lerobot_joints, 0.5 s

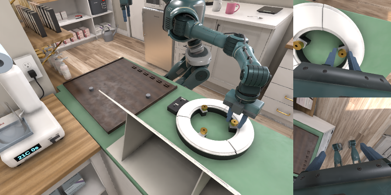R joints 120 18 -93 90 -61 97 -107, 415 -28 233, 0 0 -100, 0 -100 0, 110. L joints 95 139 -83 61 81 -97 149, -134 744 54, 0 1 -100, -75 66 1, 35. Torso joints 302. Base. Camera 130 1200 559, 11 -75 -65, -99 -11 -5
{"right_j1.pos": 120.1, "right_j2.pos": 18.2, "right_j3.pos": -92.7, "right_j4.pos": 90.0, "right_j5.pos": -61.3, "right_j6.pos": 96.6, "right_j7.pos": -107.2, "right_grip.pos": 100, "left_j1.pos": 95.5, "left_j2.pos": 139.3, "left_j3.pos": -83.2, "left_j4.pos": 61.1, "left_j5.pos": 81.1, "left_j6.pos": -96.7, "left_j7.pos": 149.3, "left_grip.pos": 32, "t1.pos": 302.1, "forward.pos": 0.0, "left.pos": 0.0, "turn_left.pos": 0.0}

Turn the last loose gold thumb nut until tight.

{"right_j1.pos": 120.1, "right_j2.pos": 18.2, "right_j3.pos": -92.7, "right_j4.pos": 89.9, "right_j5.pos": -61.3, "right_j6.pos": 96.6, "right_j7.pos": -107.2, "right_grip.pos": 100, "left_j1.pos": 95.7, "left_j2.pos": 139.2, "left_j3.pos": -83.0, "left_j4.pos": 61.1, "left_j5.pos": 80.7, "left_j6.pos": -96.9, "left_j7.pos": 156.1, "left_grip.pos": 0, "t1.pos": 302.1, "forward.pos": 0.0, "left.pos": 0.0, "turn_left.pos": 0.0}
